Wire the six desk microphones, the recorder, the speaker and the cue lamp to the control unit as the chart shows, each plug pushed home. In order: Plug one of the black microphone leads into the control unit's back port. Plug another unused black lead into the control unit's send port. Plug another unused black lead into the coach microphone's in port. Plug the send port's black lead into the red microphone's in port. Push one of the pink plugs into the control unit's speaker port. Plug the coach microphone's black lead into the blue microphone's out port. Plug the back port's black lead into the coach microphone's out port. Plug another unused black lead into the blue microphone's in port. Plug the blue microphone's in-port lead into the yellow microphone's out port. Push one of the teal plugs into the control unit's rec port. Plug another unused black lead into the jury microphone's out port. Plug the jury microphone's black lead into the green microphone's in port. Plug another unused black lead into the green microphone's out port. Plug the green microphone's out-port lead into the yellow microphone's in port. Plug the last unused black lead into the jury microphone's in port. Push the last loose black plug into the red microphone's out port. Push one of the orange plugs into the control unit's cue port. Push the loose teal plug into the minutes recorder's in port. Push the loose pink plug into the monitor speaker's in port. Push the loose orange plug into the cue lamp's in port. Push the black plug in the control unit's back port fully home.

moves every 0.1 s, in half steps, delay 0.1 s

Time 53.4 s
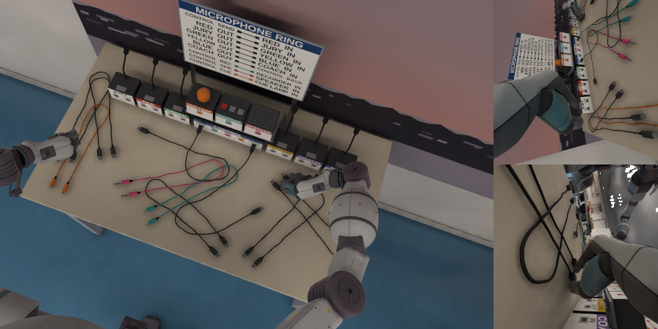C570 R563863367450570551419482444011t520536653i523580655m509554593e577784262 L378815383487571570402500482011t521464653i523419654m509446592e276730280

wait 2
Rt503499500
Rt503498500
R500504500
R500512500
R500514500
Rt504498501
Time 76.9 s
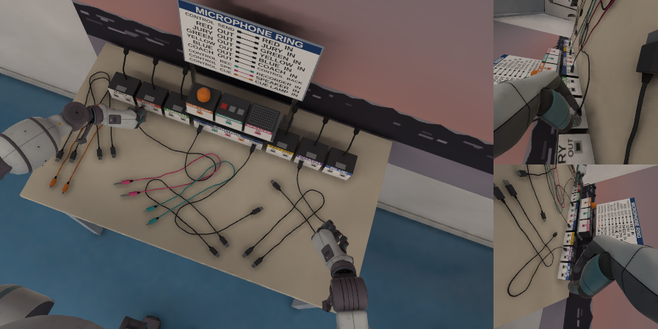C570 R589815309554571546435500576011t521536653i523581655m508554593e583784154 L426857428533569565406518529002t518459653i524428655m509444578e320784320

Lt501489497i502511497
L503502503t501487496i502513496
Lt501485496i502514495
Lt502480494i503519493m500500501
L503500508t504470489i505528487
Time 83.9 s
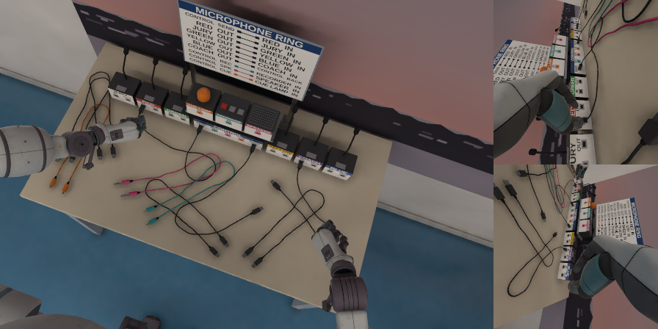C570 R589815309554571546436500576011t521536653i523581655m508554593e583784154 L424849413508567574402517495012t521465653i523419655m509445592e314745331

L502500459501460504500
L502500459503460503500
L504502458503460503500
L504500460501460504500
L507500461501460504500e544520526
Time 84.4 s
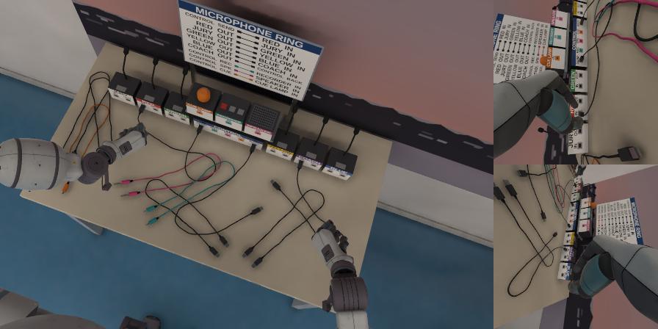C570 R589815309554571546436500576011t521536653i523581655m508554593e583784154 L422849402480565573409515461012t521465653i523419655m509445592e320746336

L505498462503458503500e548524527
L504498460503458503500e553530527
L504500460501460504500e556532526
L505500462501460504500
L506498464502460506500
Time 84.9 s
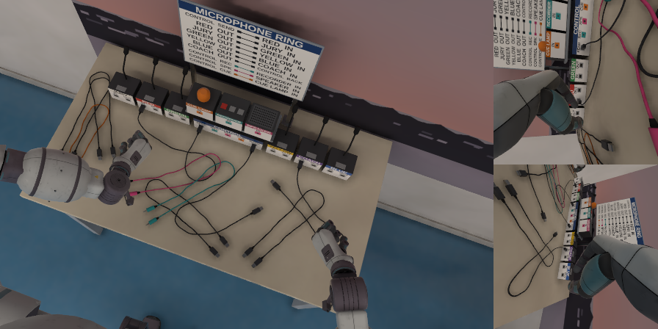C570 R589815309554571546436500576011t521536653i523581655m508554593e583784154 L422848392454564562428513432012t521465653i523419655m509445592e332752342

L506500464502458506500
L506500464501458504500e563538520
L504500464501458504500e561536516
L505498466501460504500e561532516
L505500466500460504500e561528516
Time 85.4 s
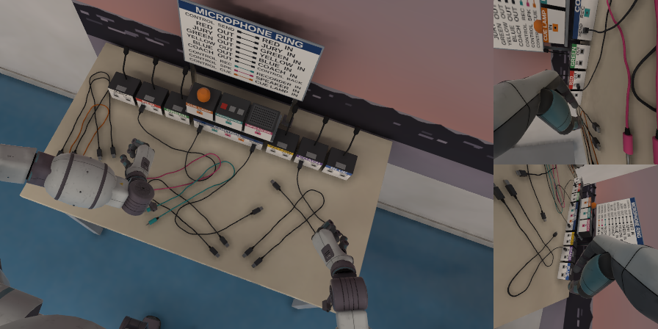C570 R589815309554571546436500576011t521536653i523581655m508554593e583784154 L421848382433561542456512411012t521465653i523419655m509445592e347761346

L503502473500468504500e549524512
L503502480501476502500e534522505
L505504483501480502500e529516504
L505506483498482501500e551474524
L504506482498480501500e585424545
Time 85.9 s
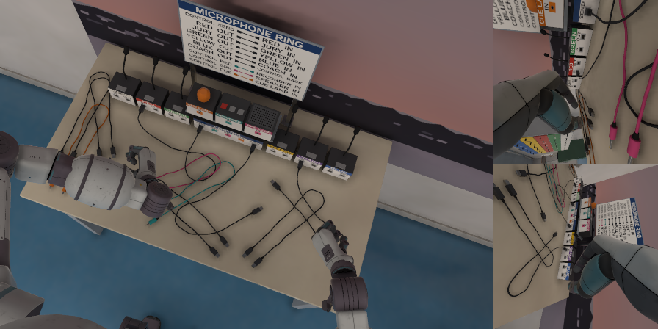C570 R589815309554571546436500576011t521536653i523581655m508554593e583784154 L420848375424560524478511403012t521465653i523419655m509445592e357763350

L501504478499472503500e612402550
L500508472500464504500e614420537
L499512468499460503500e597452522
L497522469498464501500e572482510
L497532474496470501500e549508501
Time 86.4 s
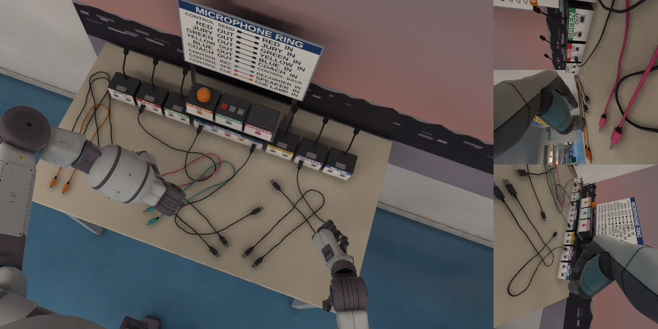C570 R589815309554571545436500577011t521536653i523581655m508554593e583784154 L420851367418558503504511401012t521465653i523419655m509445592e381747358

L499538479496476501500e533522498
L501536485498482501500e522526496
L500528489498488501500
L501510497
L499504498
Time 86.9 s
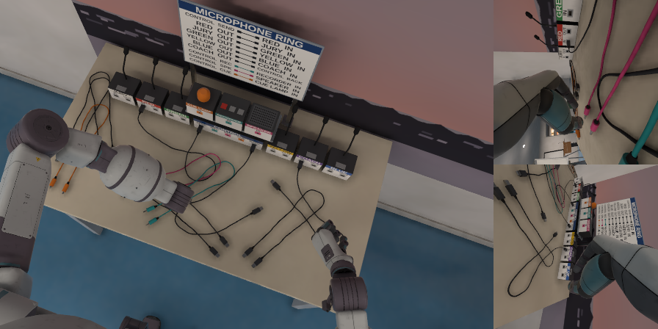C570 R589815309554571546436500576011t521536653i523581655m508554593e583784154 L419858362418557488521509403012t521465653i523419655m509445592e387752357

hold
hold
hold
L501502502
L501504502502498499500
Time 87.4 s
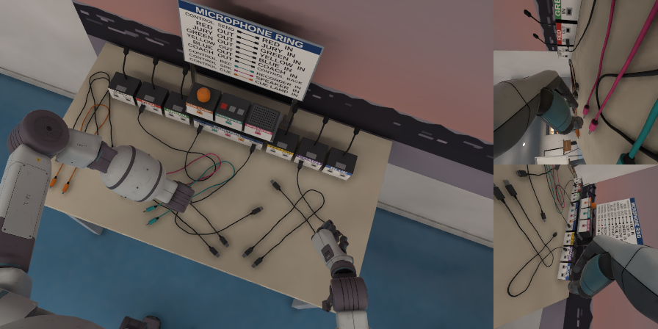C570 R589815309554571546435500576011t521536653i523581655m508554593e583784154 L419859362419557488521509403012t521465653i523419655m509445592e387752357

L500508504
L500510504500498500500
L500510504500498500500
L501510504
L501510502
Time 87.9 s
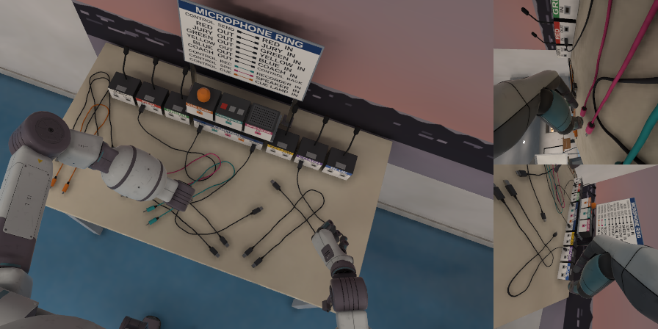C570 R589815309554571546435500576011t521536653i523581655m508554593e583784154 L419861363419557487523510403012t521465653i523419655m509445592e387754357

L500510500
L500510500
L500510500
L500508500
L500508500
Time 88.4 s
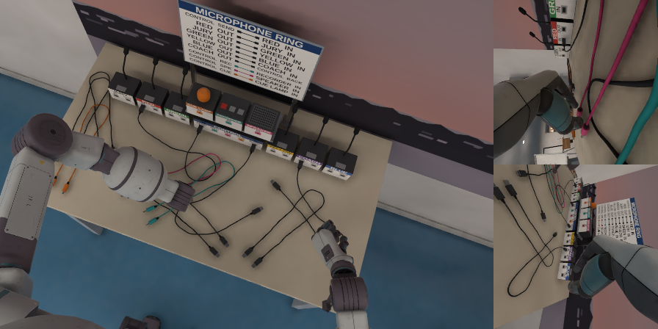C570 R589815309554571546435500576011t521536653i523581655m508554593e583784154 L419864363419557487523510403012t521465653i523419655m509445592e388756356

L500506500
L499506498t501500500
L500498500
Lt503500501
Lt503501501
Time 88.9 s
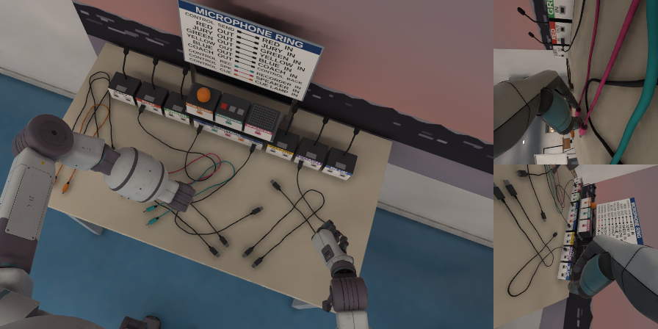C570 R589815309554571546435500576011t521536653i523581655m508554593e583784154 L419864363419557487523510403012t521464653i523419655m509445592e388756356

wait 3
L499506498
L499510498
hold
hold
L496506501t505502501
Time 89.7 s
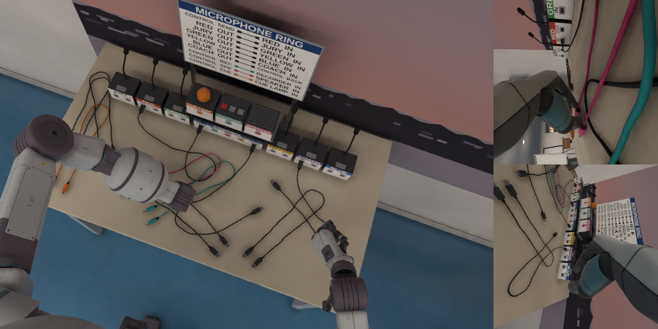C570 R589815309554571546436500576011t521536653i523581655m508554593e583784154 L420865363419557487523510403010t518463653i523419655m509445592e388756356

Lt506503501
Lt505500501i500502500
Lt504495500i501506500
Lt503495500
Lt503494500i500506500
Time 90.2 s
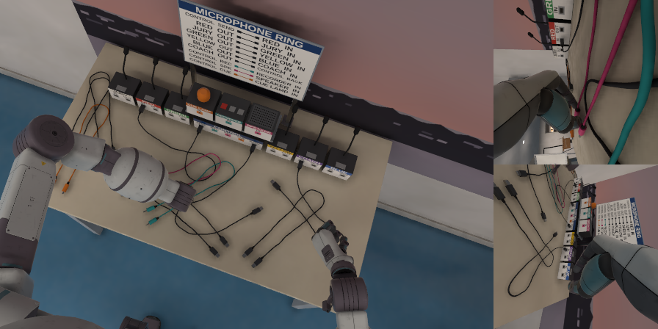C570 R589815309554571546435500576011t521536653i523581655m508554593e583784154 L420865363419557486523509403007t518462653i524422655m509445592e388757356

Lt503495500i500507499
Lt503495500i501508499
Lt503495500i501508499
Lt503495500i501508499
Lt503497499i501506498
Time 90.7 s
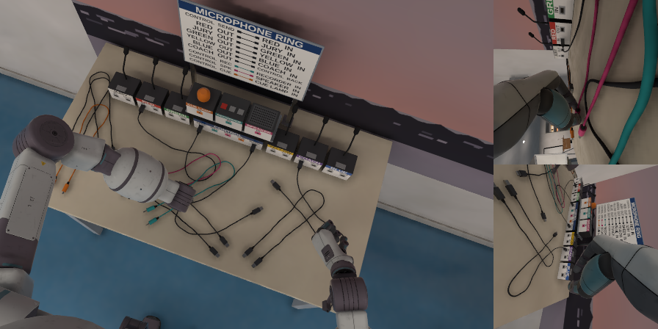C570 R589815309554571546435500576011t521536653i523581655m508554593e583784154 L419865363419557487522510403000t518456654i524426656m509445592e388757356

Lt503494498i501509497m500501498
Lt503491497i502513496m500501496
Lt503491497i502513496
Li502514496m500500496
Lm500500496
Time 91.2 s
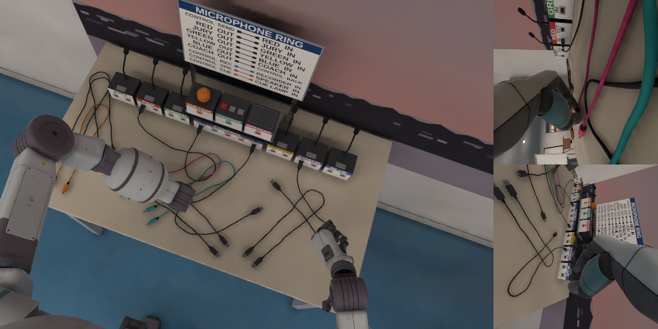C570 R589815309554571546435500576011t521536653i523581655m508554593e583784154 L419865363419557487522511403000t519455653i524426656m509446589e388757356

Lm500500496
Lm500500496
hold
L499504498t503490497i503515495m500500496
L499498498t503484495i503520492m500499497
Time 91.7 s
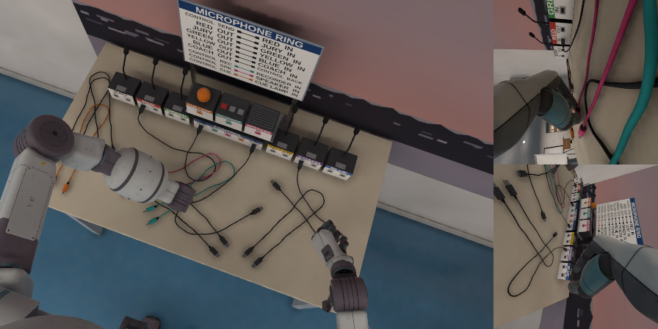C570 R589815309554571546435500576011t521536653i523581655m508554593e583784154 L419865364419557487522511403000t519455653i524426656m509446583e388757356

L499488498499504498500i504521492
L504474499499510498500t503483495m500499498
L509462501500516500500t503488497i502514496
L520460501500524500500t503492498i501509497
L527462505500532500500t503491498e516456509
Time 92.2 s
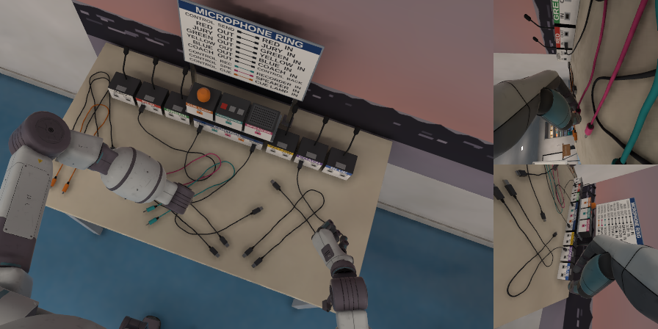C570 R589815309554571546435500576011t521536653i523581655m508554593e583784154 L420859364418557494514510402000t519456653i524429655m509444579e387751357

L534464507498536501500e522452509
L539468507498538501500e524454506
L543474508500540500500t502489497i501510497e525458504
L543482508500540500500t502488496i501512496e527464503
L548490508500540500500t502486496i502514496e530470502
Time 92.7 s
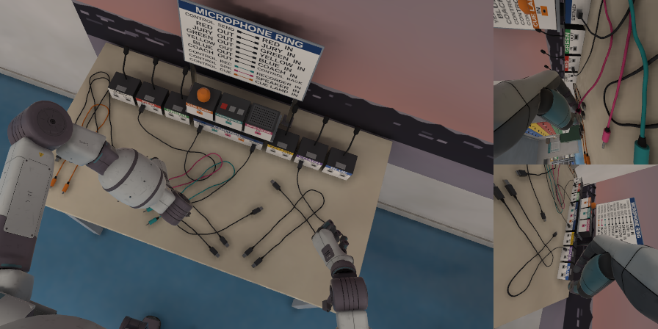C570 R589815309554571546436500576011t521536653i523581655m508554593e583784154 L430851367421557522480510402000t519456653i524428655m509444579e393739359

L553496510500540500500t503485495i503516495e532474501
L556500513500540500500t503483495i503517494e521484499
L554504512500540500500t503481494i503519493e494504500
L552504513499540498500e470520500
L550504514499540498500t504481494e456528501
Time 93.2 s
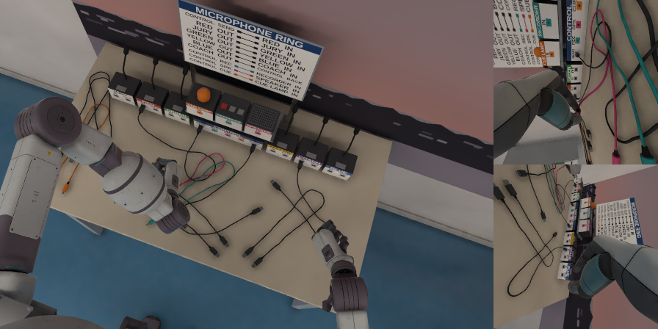C570 R589815309554571546435500576011t521536653i523581655m508554593e583784154 L445850371433557548447509416000t519456653i525429655m509444579e396737359

L550500516499540498500e451526499
L552502513500540500500e447528496
L552502515502542499500e445528495
L550504516501542497500e440528494
L549506516499542498500e438530493
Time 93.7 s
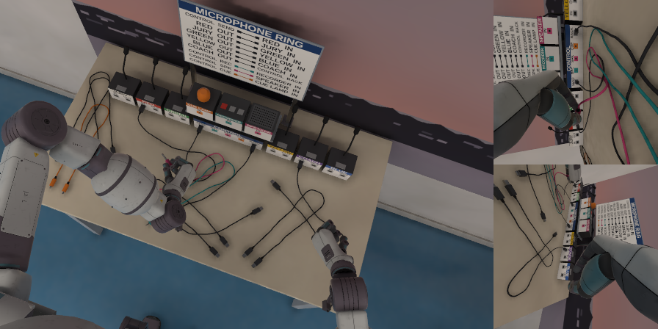C570 R589815309554571546435500576011t521536653i523581655m508554593e583784154 L460850375454557568421509440000t519456653i525429655m509444579e384744358

L549502518499542498500e437528491
L549502518499542498500e436530487
L547502519499542498500e435530486
L547502519499542498500e439532484
L548502521499542498500e445528484
